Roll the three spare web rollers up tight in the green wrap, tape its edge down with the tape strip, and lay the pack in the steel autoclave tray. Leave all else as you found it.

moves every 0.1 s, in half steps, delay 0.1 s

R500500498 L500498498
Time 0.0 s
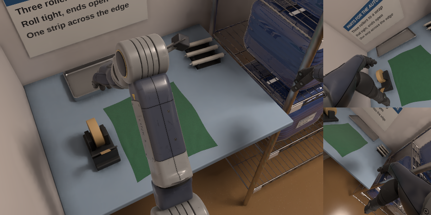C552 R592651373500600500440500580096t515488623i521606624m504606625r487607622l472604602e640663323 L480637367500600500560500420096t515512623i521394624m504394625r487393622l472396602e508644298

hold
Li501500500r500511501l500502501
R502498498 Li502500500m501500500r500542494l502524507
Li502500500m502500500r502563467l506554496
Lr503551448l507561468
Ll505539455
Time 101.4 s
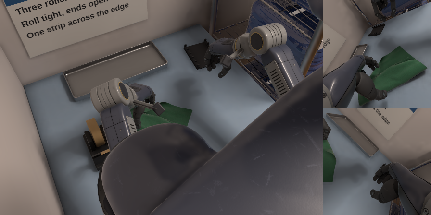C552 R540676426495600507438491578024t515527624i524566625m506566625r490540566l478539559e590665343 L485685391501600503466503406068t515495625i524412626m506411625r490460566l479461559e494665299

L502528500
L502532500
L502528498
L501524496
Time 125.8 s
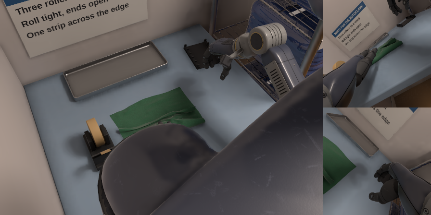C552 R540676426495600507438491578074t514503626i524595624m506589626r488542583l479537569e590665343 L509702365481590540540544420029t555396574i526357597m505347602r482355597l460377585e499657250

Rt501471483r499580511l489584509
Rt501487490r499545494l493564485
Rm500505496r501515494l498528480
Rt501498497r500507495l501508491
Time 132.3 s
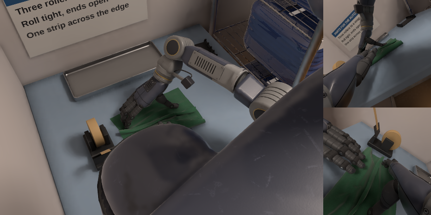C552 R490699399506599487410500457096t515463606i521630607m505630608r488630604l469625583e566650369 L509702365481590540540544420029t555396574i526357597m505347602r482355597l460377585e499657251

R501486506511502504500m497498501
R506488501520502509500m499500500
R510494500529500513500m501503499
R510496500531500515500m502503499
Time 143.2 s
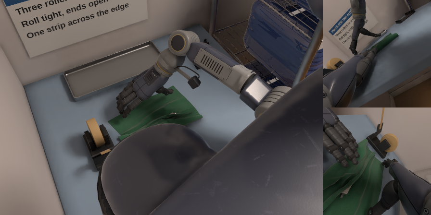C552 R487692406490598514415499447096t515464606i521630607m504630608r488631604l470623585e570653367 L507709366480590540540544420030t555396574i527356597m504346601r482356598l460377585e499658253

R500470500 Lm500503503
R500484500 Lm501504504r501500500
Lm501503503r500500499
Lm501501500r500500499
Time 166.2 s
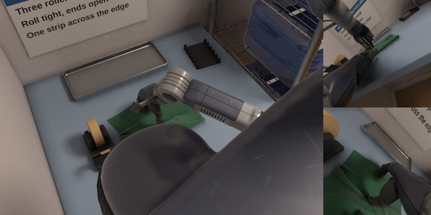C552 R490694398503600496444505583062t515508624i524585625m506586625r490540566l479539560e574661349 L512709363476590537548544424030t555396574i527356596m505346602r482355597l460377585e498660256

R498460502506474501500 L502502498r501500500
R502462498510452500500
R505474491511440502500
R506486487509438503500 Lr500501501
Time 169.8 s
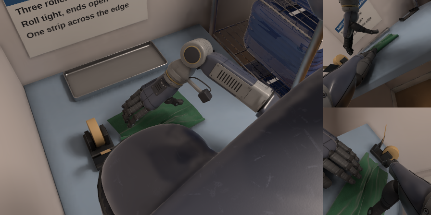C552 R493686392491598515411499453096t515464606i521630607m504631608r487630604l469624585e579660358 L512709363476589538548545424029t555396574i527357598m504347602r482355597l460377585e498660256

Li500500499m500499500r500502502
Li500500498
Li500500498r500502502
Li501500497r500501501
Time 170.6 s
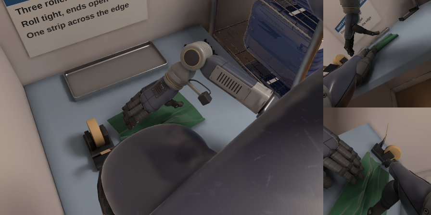C552 R493690392491599515411499453096t515464606i521630607m504631608r487630604l469624585e579660357 L512709363476590538548545424030t555396574i527356594m504346602r482355597l460377585e498660256

R503530495 Li500500502m500501500
R502522498 Li499500502r500503503
R500518498 Li499501502r500502503
R500518498 Lr500502503
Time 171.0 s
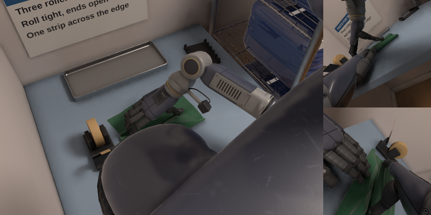C552 R493697391491599515412499453096t515464606i521630607m504631608r487630604l469624585e581661355 L512709363476590537548544424030t555396574i527355595m504347602r482355597l460377585e498660256

R502514498 L499500504
L492500512i500501502r500501501
L489500518r500502502
L487502520
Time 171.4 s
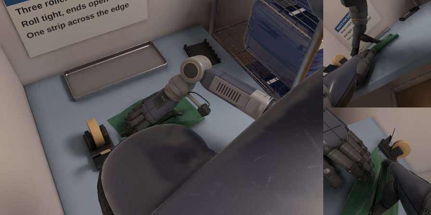C552 R493699391491598515411499453096t515463606i521630607m504631608r487630604l469624585e581661355 L511709365476590538548545424030t555396574i526356596m504347601r482355597l460377585e499660257

L487500520i500499499m500501502r500502502
L489500518i500500499r500501500
Rt501500501 L489500518
L487500518r501500500
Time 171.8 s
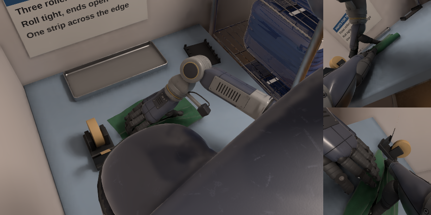C552 R493699391491598515412499453096t515463606i521630607m504631608r487630604l469624585e581661355 L508709369476590537548544424030t555396574i527355596m505346602r482356598l460377585e499661259

L490500514i500501501r500502502
Lr500501501
Lm499501501
hold
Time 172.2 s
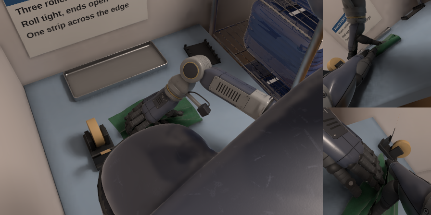C552 R493699391491598515412499453096t515463606i521630607m504631608r487630604l470624585e581661355 L506709372476589538548545424029t555396574i527357597m505346602r483356597l460377585e500662261

Lr500500501
Rt502501500
hold
hold
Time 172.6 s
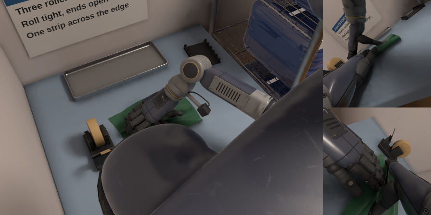C552 R493699391491598515412499453096t515463606i521630607m504631608r487630604l469624585e581661355 L507709372476590538548545424029t555396574i527357597m505346602r482355597l460377585e500662261

hold
hold
R502490500492500514500 L500502500
R506480501486500527500
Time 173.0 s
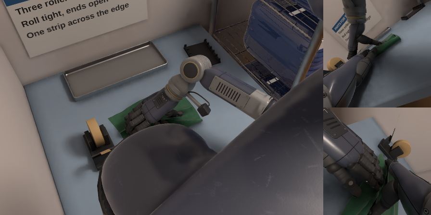C552 R493699391491599515412499453096t515464606i521630607m504631608r487630604l469624585e581661355 L507709372476590538548545424029t555396574i527357597m504346602r482355597l460377585e500662261

R509474503485502533500 Lr500502502
R509474505485502533500 Lm499502502
R511476506485500533500
R511476506485500533500 L502498498
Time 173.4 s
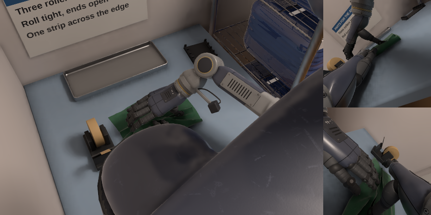C552 R494693391467594503415472455096t516464606i521630607m504631608r487630604l470624585e585663351 L506709372476589538548545424029t555396574i527357597m504346602r482355597l460377585e500662261

R513478506485500533500 L508482497
R515478506485500531500 L519468491
R515480508485500531500t499500500 L539474481m501499500r500499499
R515482506485500531500 L554490473m501499499
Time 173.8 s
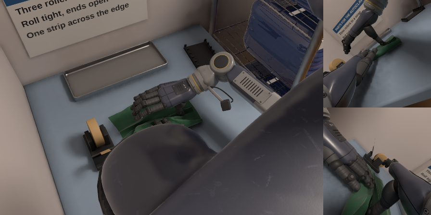C552 R496689392449586494423451459096t516464606i521630607m504631608r487630604l470624585e587664349 L508705371476590537548544424029t555396574i527357597m503348603r482356599l460377585e500662261

R511488504491500520500 L537498481
L513500494
Rt500499500 Lm500501500
R500500498 Lm500497496
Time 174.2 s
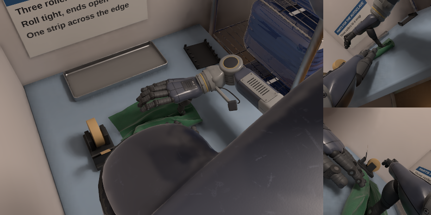C552 R497686393437577488431437463096t515464606i521630607m504631608r487630604l469624585e588664349 L516704368476590537548544424028t555396574i527357597m504350606r482355598l460377585e498662262

Rt499499500
L500498498
hold
hold
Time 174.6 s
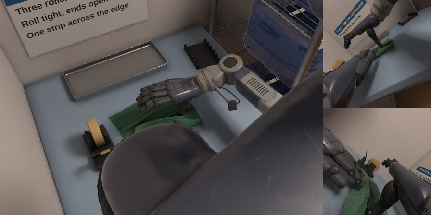C552 R497686393437577488431438463096t515464607i521630607m504631608r487630604l469624585e588664349 L516704368476590537548544424028t555396574i527357597m504350606r482355598l460377585e498662262

Rt500499499 Lm500501500
Lm500497496
L498504500m500496495
Rt500499499 L490514504
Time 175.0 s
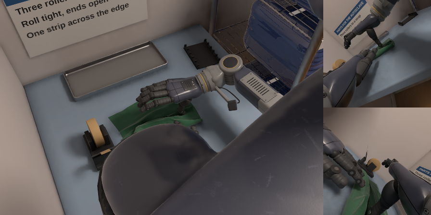C552 R497686393437577488431438463096t515463606i521630607m504631608r487630604l469624584e588664349 L516704368476590537548544424027t555396574i527357597m504352608r482355598l460377585e498662262

L490520504
Rt500499498 L494522503
L496516511
L489508520m500501500
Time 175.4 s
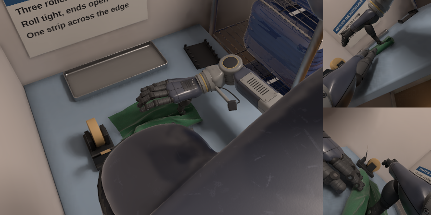C552 R497686393437577488431438463096t515463605i521630607m504631608r487630604l469624584e588664349 L514708369476590538548544424029t555396574i527357597m505347603r482355598l460377585e499662263

L485504529m500499498
L483504531m500500498
L485502531m499499497
L485502529m499499497
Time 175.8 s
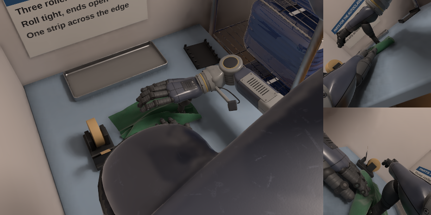C552 R497686393437577488431438463096t514463605i521630607m504631608r487630604l469624584e588664349 L511709375476589538547545424029t555396574i527357597m505347602r482355598l460377585e499663266

Rt501499498 L488502522m499499497
Lm499499497
Lm499500498
Rt501498498 Lm499498495
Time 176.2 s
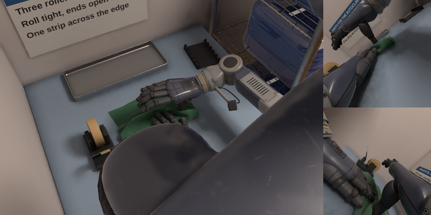C552 R497686393437577488431438463096t514464605i521630607m504631608r487630604l469624584e588664349 L509709380476589538548545424030t555396574i527357597m505346602r482355597l460377585e500664269

Lm499498496
Rt502497497 Lm499497493
hold
Lm500497495
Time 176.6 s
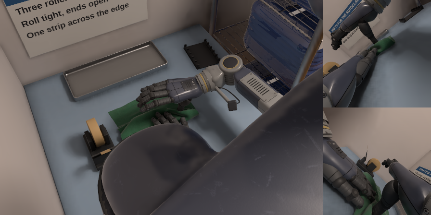C552 R497686393437577488431438463096t514463605i521630607m504631608r487630604l469624584e588664349 L509709379476590538548545424030t555396574i527357597m504344600r483355597l460377585e500664269

Lm501502503
Lm501505507
Lm501504506r499501501
Lr499502501
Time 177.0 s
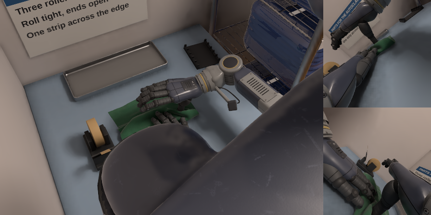C552 R497686393437577488431438463096t515463605i521630607m504631608r487630604l469624584e588664349 L509709379476590537548544424030t555396574i527357597m504345599r483354597l460377585e500664269

Lm500500501
Lm500501502r500501501
Lm500502502
Lm500501500r500500501
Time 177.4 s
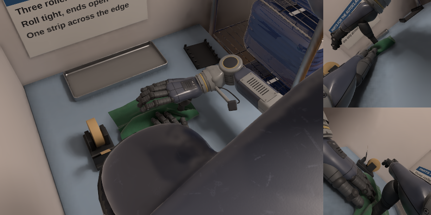C552 R497686393437577488431438463096t515463605i521630607m504631608r487630604l469624584e588664349 L509709379476590537548544424030t555396574i527357597m504345601r482355597l460377585e500664269

Lr500502503
Lm500502502r500501502
Rt502498498 Lr500502502
Lm500502503r500501501
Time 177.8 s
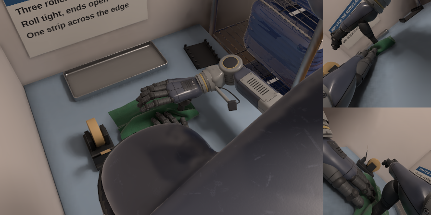C552 R497686393437577488431438463096t515463605i521630607m504631608r487630604l469624584e588664349 L509709379476590537548544424030t555396574i527357597m504346601r482355597l460377585e500664269

Lm500502503r500502501
Rt501498498
hold
R500488502 Lr500502503
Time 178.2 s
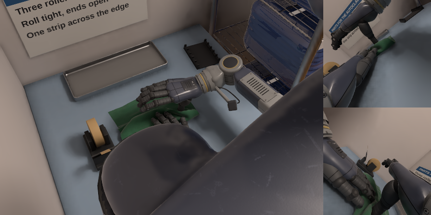C552 R497686393437577488431438463096t515463605i521630607m504631608r487630604l469624584e588664349 L509709379476589538548545424030t555396574i527357597m504346601r482356597l460377585e500664269

R499476506
R503464516498504498500t499500500
R512456524497508496500t499501501 Lm500503503r500501501
R536458530495520493500
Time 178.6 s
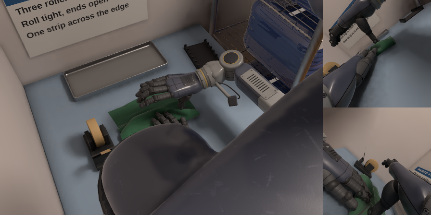C552 R497681395437577488431438464096t516463605i521630607m504631608r487630604l469624584e587664350 L509709379476589538548545424029t555396574i527357597m504346602r482356598l460377585e500664269

R563468536491534485500 L500500498
R570480533488546480500 L499486496
R566490529486556476500 L498468490
R561498526483560474500 L502468475m501500500r500499499
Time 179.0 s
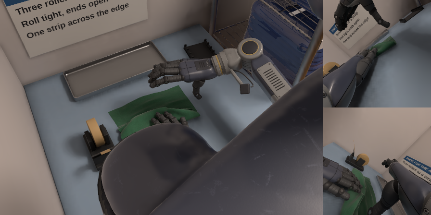C552 R509675403444583498418444486096t515463606i521630607m504631608r487630604l469624584e591665345 L509707379476590537548544424028t555396574i527357597m504348603r482356598l460377585e500664268

R559500524483558474500 L509480456m500498498
R557500525485558474500 L508490464
R555500525485560474500
R555502525485560474500
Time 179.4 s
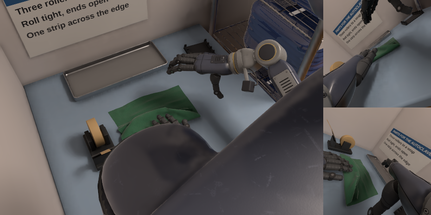C552 R525675410466594509414465537096t515463606i521630607m504631608r487630604l469624584e595666334 L510703372476590537548544424029t555396574i527357597m504347602r482355598l460377585e500662262

R555504527483558474500
R557502527483558472500
R555502527485558472500 L502500498
R538500518491540481500
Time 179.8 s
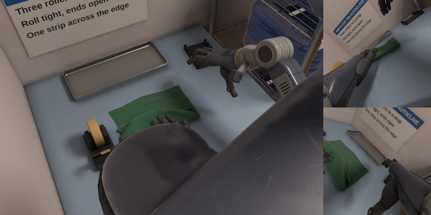C552 R538676417490599507435488575096t515463606i521630607m504631608r487630604l469624584e594666337 L510703373476590537548544424029t555396574i527357597m504347602r482355598l460377585e500662262

R513498506497516492500
R502500498
hold
hold
